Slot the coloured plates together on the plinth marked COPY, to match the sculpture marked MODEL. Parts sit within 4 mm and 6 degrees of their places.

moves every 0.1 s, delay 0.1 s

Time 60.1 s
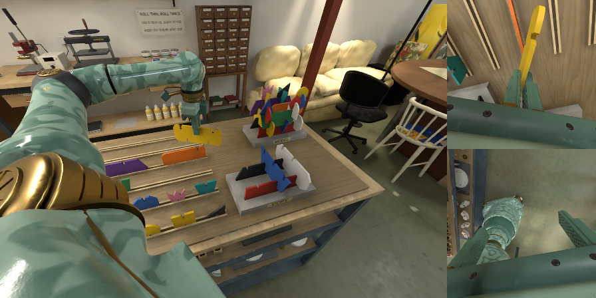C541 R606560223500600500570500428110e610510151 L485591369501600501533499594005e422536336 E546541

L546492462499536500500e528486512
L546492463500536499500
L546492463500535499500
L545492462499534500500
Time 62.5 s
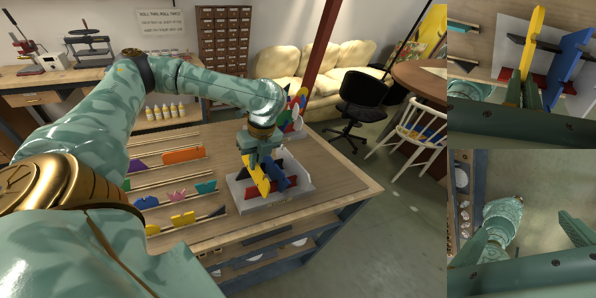C541 R606560223500600500570500428110e610510151 L526597335501600500596499529005e456531345 E546541

L499505499
L500504500
L500504500
L500505500
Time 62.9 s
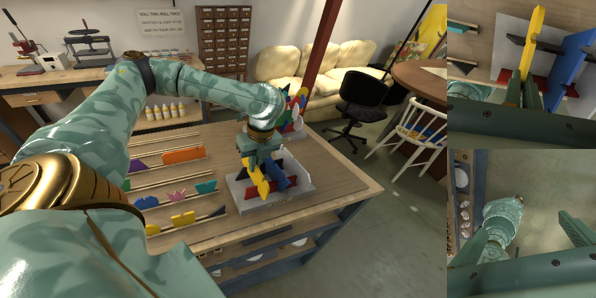C541 R606560223500600500570500428110e610510151 L526598335501600500596499529005e456532346 E546541

L500505499
L500505499
L499505500
L499504500
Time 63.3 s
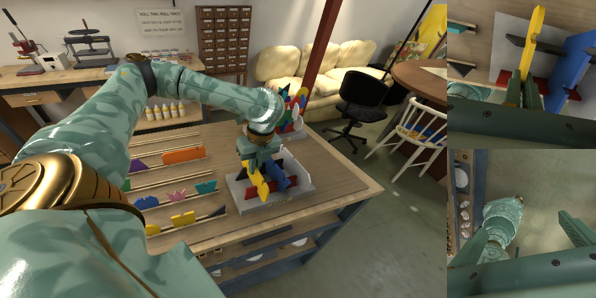C541 R606560223500600500570500428110e610510151 L526601335501600500596499529005e456533346 E546541

L500504500
L500504500
hold
hold
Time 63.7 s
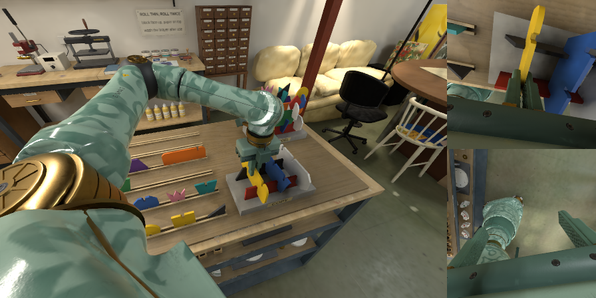C541 R606560223500600500570500428110e610510151 L526602335501600500596499529005e456534346 E546541

L500500499500500500521
hold
hold
L499499500
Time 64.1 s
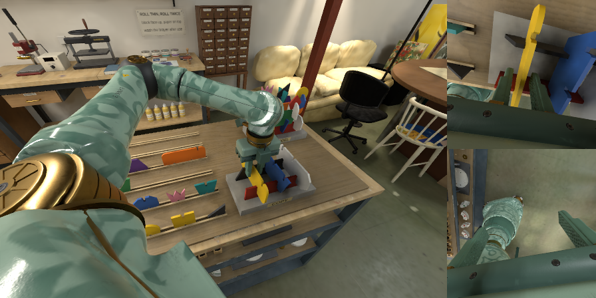C541 R606560223500600500570500428110e610510151 L526603335501600500596499529026e456534346 E546541

hold
hold
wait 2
L500491500
L500481500
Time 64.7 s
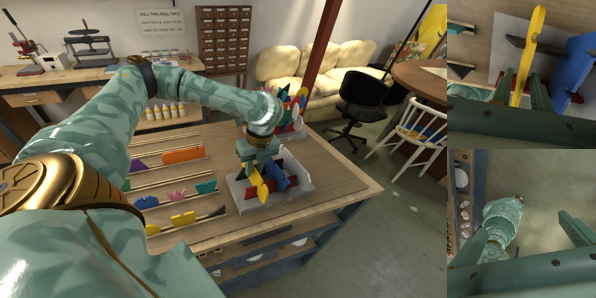C541 R606560223500600500570500428110e610510151 L526602335501600500596499529026e456533346 E546541

L498469499
L495461499
L484461499500498500500
L472468499500495500500
